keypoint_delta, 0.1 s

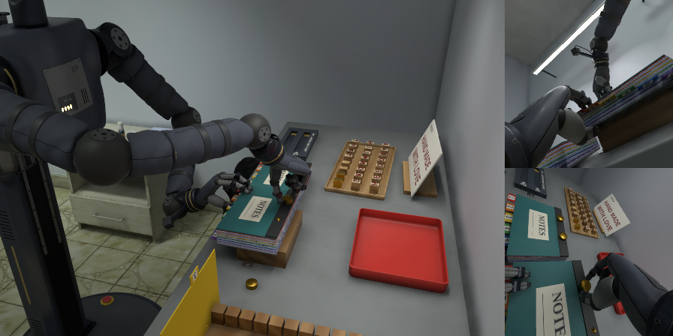R 75 542 926, 0 100 0, 84 1 55, 13, tips 15 27 124, 15 66 125, 7 45 63, -10 42 56, -22 41 51. L -27 585 992, 94 17 -30, -16 99 4, 34, tips 15 -21 124, 24 -71 125, 6 -71 125, -11 -43 55, -22 -42 51. Base. Camera 1433, -1 45 89, 100 2 0

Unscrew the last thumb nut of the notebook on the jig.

R500499500500501512500501489t500501500i500500500m500500500r500500500l500500500 L499499501503486499498516500t504455480i497523493m499519493r501500499l500500500
